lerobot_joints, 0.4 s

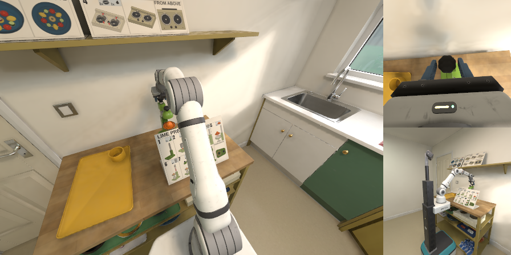R joints 7 36 69 6 40 -9, 815 -72 316, 58 0 -82, -1 -100 0, 53. Torso joints 564. Base. Camera 0 111 726, 69 -35 -63, -46 -89 0
{"j1.pos": 6.5, "j2.pos": 35.6, "j3.pos": 69.4, "j4.pos": 5.8, "j5.pos": 40.2, "j6.pos": -9.5, "grip.pos": 48, "t1.pos": 563.9, "forward.pos": 0.0, "left.pos": 0.0, "turn_left.pos": 0.0}

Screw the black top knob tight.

{"j1.pos": 13.1, "j2.pos": 43.8, "j3.pos": 54.8, "j4.pos": 31.3, "j5.pos": 62.2, "j6.pos": -63.1, "grip.pos": 48, "t1.pos": 563.8, "forward.pos": 0.0, "left.pos": 0.0, "turn_left.pos": 0.0}
